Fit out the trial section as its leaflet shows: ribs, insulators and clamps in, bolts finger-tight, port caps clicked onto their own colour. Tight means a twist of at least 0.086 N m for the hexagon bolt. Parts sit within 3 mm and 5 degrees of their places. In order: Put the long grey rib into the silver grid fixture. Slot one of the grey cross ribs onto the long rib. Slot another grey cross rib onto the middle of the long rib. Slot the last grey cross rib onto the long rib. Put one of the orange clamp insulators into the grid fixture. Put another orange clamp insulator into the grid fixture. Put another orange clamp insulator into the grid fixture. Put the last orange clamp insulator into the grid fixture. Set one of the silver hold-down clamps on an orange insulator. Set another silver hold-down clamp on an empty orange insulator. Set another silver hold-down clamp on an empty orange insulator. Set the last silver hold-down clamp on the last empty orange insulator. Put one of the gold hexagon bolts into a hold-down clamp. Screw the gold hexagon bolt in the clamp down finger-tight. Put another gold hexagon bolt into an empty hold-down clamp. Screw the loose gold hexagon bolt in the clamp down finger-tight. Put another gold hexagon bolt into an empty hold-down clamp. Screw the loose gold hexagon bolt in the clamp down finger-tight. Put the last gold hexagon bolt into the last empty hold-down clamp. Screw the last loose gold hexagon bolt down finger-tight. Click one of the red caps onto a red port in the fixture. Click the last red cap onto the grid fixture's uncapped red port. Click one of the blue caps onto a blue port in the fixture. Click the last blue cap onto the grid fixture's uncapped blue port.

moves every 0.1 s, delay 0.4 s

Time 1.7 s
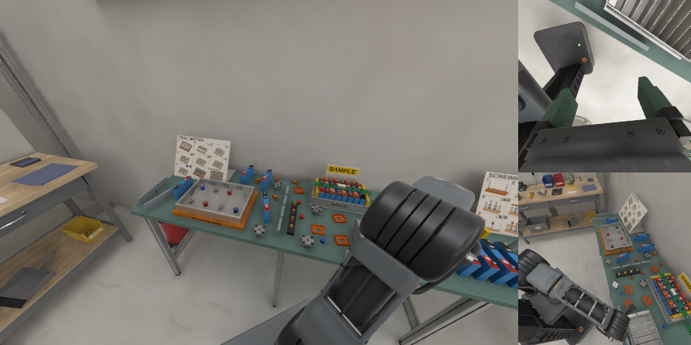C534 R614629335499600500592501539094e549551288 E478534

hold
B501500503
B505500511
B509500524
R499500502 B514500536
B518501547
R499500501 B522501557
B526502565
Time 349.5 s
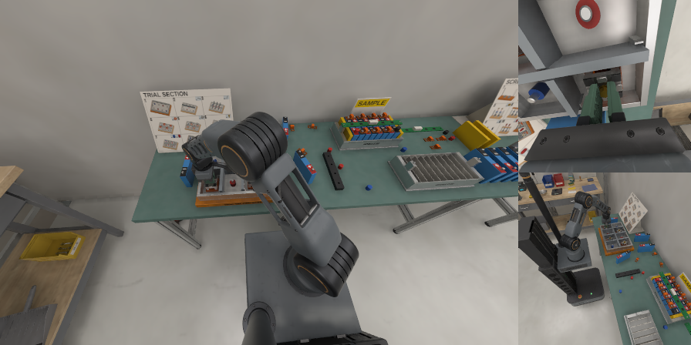C556 R445663346501600498498498400012e495562302 E495556

hold
R501499500500500500510
hold
hold
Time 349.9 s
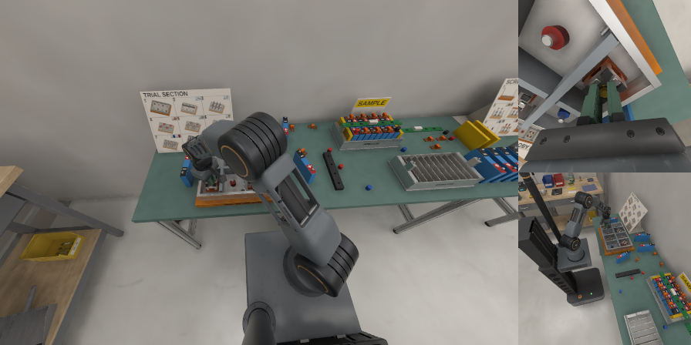C556 R445663346502600498454499411012e495562302 E495556

hold
R500500500500499500500
R500500500500493500500
R500501500500486500500
R500501500500477500500
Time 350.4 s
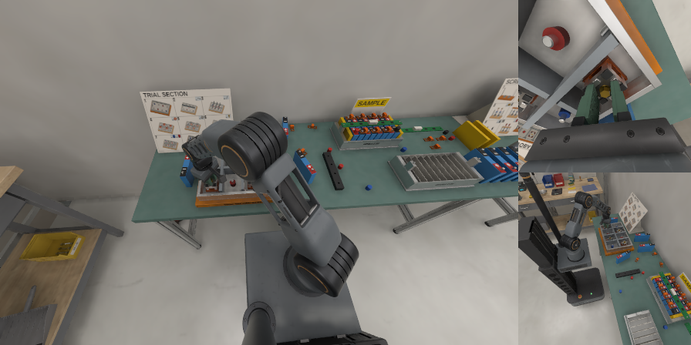C556 R445663346501600498453499412022e495562302 E495556

R500500500500470501500
R500499500499459501500
R500500500499450501500
R500500500499444501500
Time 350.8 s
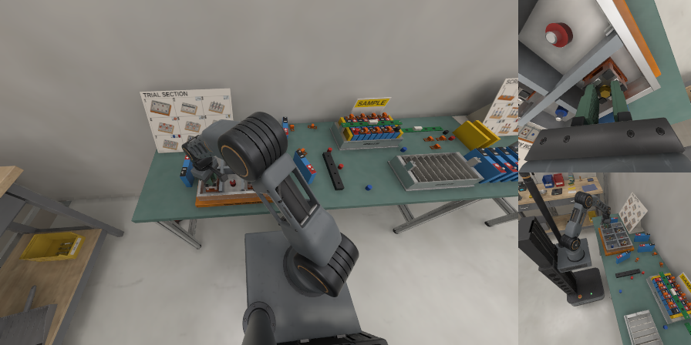C556 R445663346502600498462499407022e495562302 E495556

R500500500499443501500
R500500500500442501500
R500500500500443501500
R500500500499442501500
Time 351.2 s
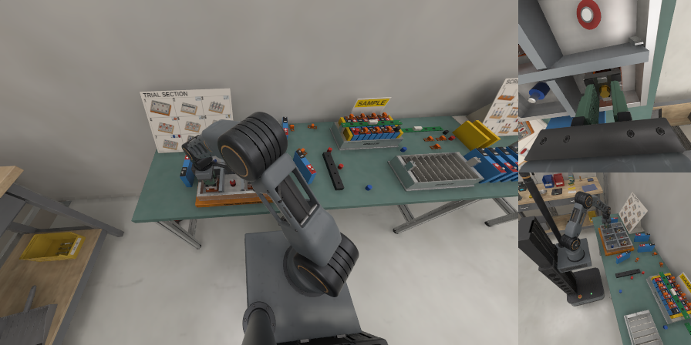C556 R445663346501600498518498402022e495562302 E495556

R500500500499442501500
R500500500499442501500
R500499500500443501500
R500500500500443501500
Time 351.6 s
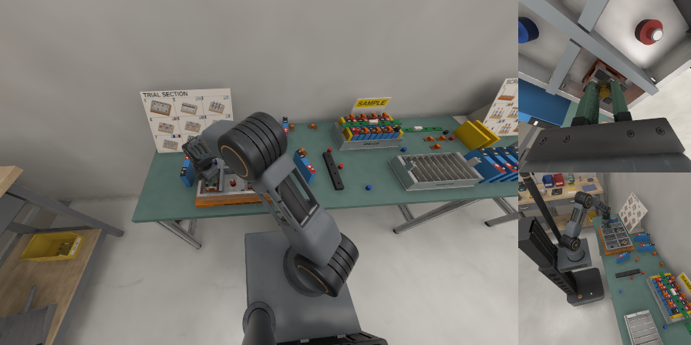C556 R445664346501600498585498448022e495562302 E495556

R500500500499443500500
R500500500499442500500
R500500500499442501500
R501500500499442501500
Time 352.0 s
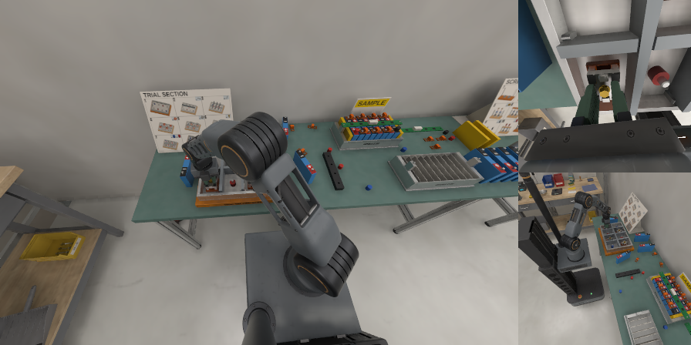C556 R445663346501600498596499528022e495562302 E495556

R501500500499443501500
R500500500500443501500
R500500500500442501500
R500500500499442501500
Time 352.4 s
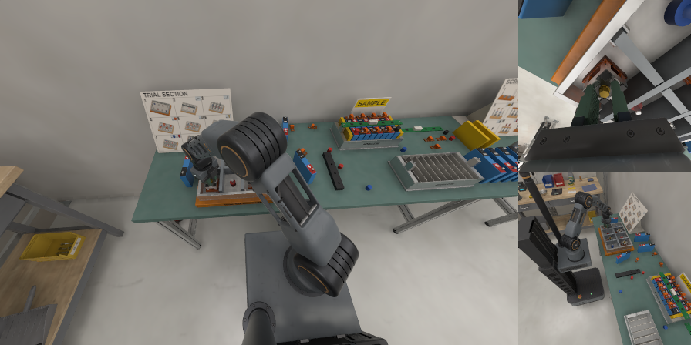C556 R445663346502600498543501590022e495562302 E495556

R500500500499443501500
R500500500499443501500
R500499500499443501500
R500500500500450501500
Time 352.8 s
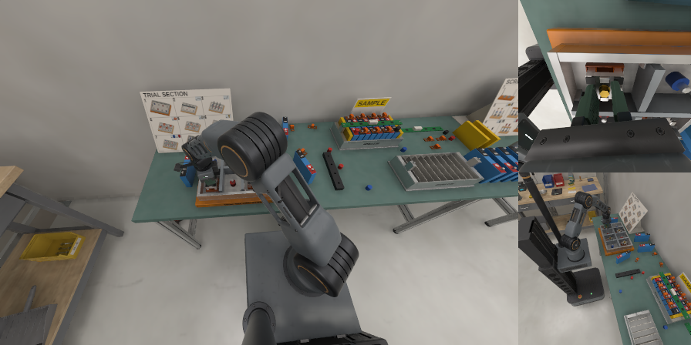C556 R445664346502600498462502592022e495562302 E495556

R500500500500460501500
R500500500500475500500
hold
hold
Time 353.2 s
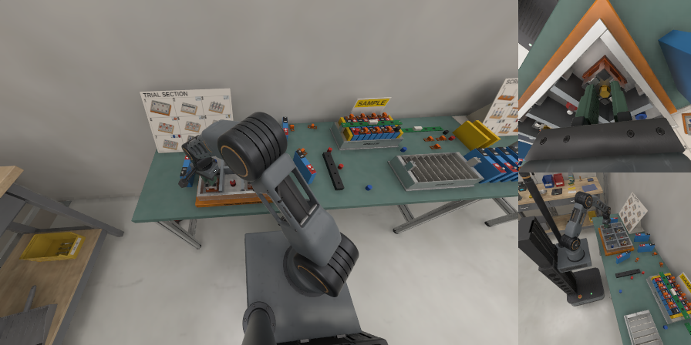C556 R445663346502600498406502534022e495562303 E495556

R500500500500500500478
hold
hold
hold
